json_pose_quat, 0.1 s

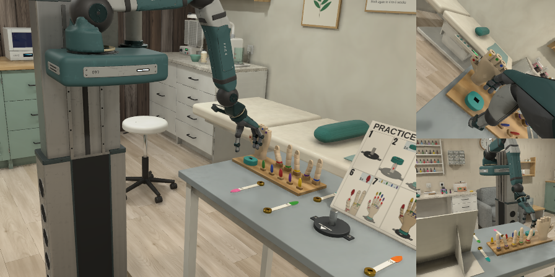R 58 575 82, 2 0 -100, 0 100 0, 71, tips 15 4 125, 21 89 125, 4 90 125. Base. Camera 1198 -379 587, -79 54 -31, 55 83 5
{"arm": {"position": [0.058, 0.575, 0.082], "rotation": [0.008, 0.000, 1.000, 0.000], "gripper": 0.071, "thumb": [0.015, 0.004, 0.125], "index": [0.021, 0.089, 0.125], "middle": [0.004, 0.090, 0.125]}, "base": [0.000, 0.000, 0.000]}

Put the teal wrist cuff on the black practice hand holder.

{"arm": {"position": [0.059, 0.582, 0.069], "rotation": [0.006, 0.002, 1.000, 0.001], "index": [0.021, 0.090, 0.126], "middle": [0.005, 0.090, 0.125]}}
